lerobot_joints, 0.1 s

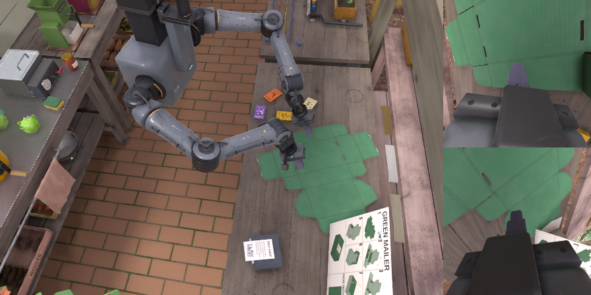R joints 86 24 -97 78 -60 -21 34, 657 -106 133, 45 8 -89, 85 26 46, 0. L joints 86 26 -114 81 -40 -19 61, 647 117 63, 50 -14 -86, -86 -20 -47, 0. Torso joints 487. Base. Camera 717 -830 1408, -28 46 -85, 92 39 -9
{"right_j1.pos": 85.6, "right_j2.pos": 23.8, "right_j3.pos": -97.3, "right_j4.pos": 77.7, "right_j5.pos": -59.6, "right_j6.pos": -20.7, "right_j7.pos": 33.5, "right_grip.pos": 0, "left_j1.pos": 86.3, "left_j2.pos": 25.6, "left_j3.pos": -114.1, "left_j4.pos": 81.0, "left_j5.pos": -39.5, "left_j6.pos": -19.1, "left_j7.pos": 61.4, "left_grip.pos": 0, "t1.pos": 487.0, "forward.pos": 0.0, "left.pos": 0.0, "turn_left.pos": 0.0}

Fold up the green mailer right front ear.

{"right_j1.pos": 84.4, "right_j2.pos": 29.6, "right_j3.pos": -97.5, "right_j4.pos": 79.7, "right_j5.pos": -52.1, "right_j6.pos": -25.0, "right_j7.pos": 31.3, "right_grip.pos": 0, "left_j1.pos": 85.4, "left_j2.pos": 24.6, "left_j3.pos": -112.7, "left_j4.pos": 84.4, "left_j5.pos": -43.1, "left_j6.pos": -23.9, "left_j7.pos": 67.4, "left_grip.pos": 0, "t1.pos": 487.0, "forward.pos": 0.2, "left.pos": 0.0, "turn_left.pos": 0.0}
